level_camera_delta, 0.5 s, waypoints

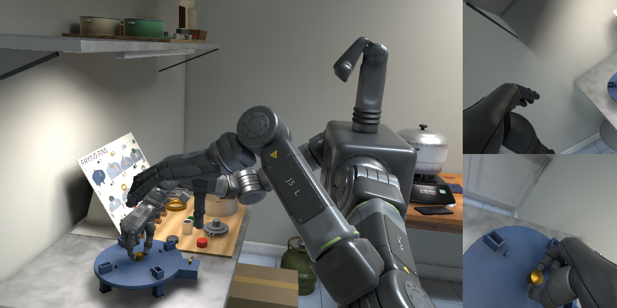R -224 575 948, 0 100 0, -63 0 -77, 14, tips 18 27 124, 15 66 125, 6 45 70, -10 41 62, -22 40 56. L -95 287 621, -29 95 5, 94 30 -15, 96, tips 15 12 123, 21 -106 124, 4 -106 125, -13 -107 122, -28 -104 102. Base. Camera 1510, 2 28 96, 100 -5 0

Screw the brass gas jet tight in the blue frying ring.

R500500500500500500491t482507500i516493500m500500500r500500500l500500500 L500500500500500500500 B500500500
